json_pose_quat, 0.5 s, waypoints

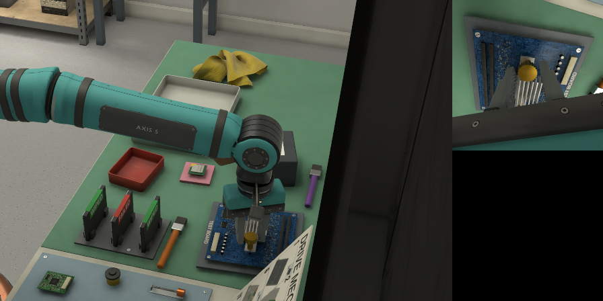R 854 123 63, 0 -1 -100, -87 -50 1, 33. Camera 1078 -896 1056, -21 77 -60, 96 29 3
{"arm": {"position": [0.854, 0.123, 0.063], "rotation": [0.004, 0.865, -0.502, 0.001], "gripper": 0.033}}

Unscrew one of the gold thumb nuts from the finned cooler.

{"arm": {"rotation": [0.000, 0.478, -0.878, 0.002]}}
